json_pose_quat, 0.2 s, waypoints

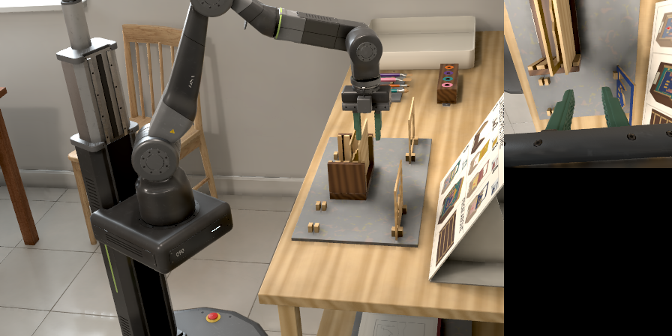R 479 323 203, 0 0 -100, 89 46 0, 35. Base. Camera 1456 -1023 1032, -63 61 -47, 73 67 -11
{"arm": {"position": [0.479, 0.323, 0.203], "rotation": [0.002, 0.520, 0.854, 0.001], "gripper": 0.035}, "base": [0.000, 0.000, 0.000]}

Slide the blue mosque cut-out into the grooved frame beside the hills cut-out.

{"arm": {"position": [0.525, 0.300, 0.200], "rotation": [-0.001, 0.525, 0.851, 0.002], "gripper": 0.040}, "base": [0.000, 0.000, -0.001]}
